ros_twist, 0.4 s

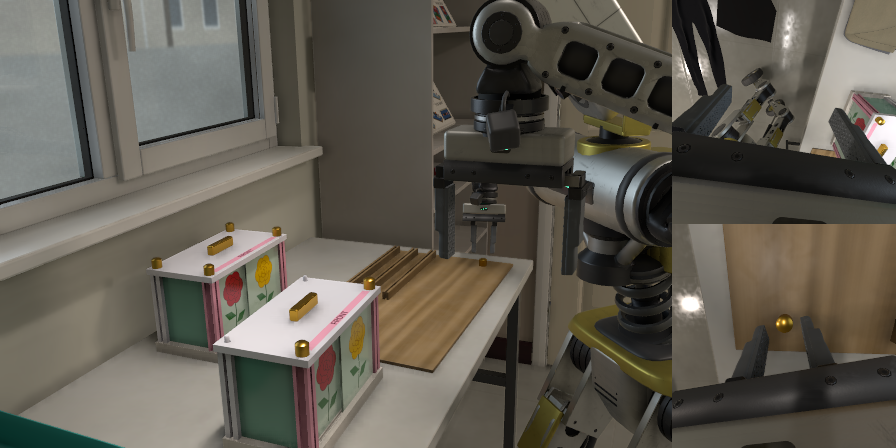R -96 -687 55, 12 22 -97, 87 -48 0, 37. L 380 301 413, 0 0 -100, 71 -71 0, 110. Base. Camera 686 859 626, -23 -93 -28, -97 25 -4

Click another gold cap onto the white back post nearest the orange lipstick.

right_twist: {linear: {x: 0.002, y: 0.002, z: -0.045}, angular: {x: 0.00, y: 0.00, z: 0.00}}
right_gripper: {position: 0.037}
left_twist: {linear: {x: 0.000, y: 0.000, z: 0.000}, angular: {x: 0.00, y: 0.00, z: 0.00}}
left_gripper: {position: 0.110}
cmd_vel: {linear: {x: 0.000, y: 0.000}, angular: {z: 0.000}}
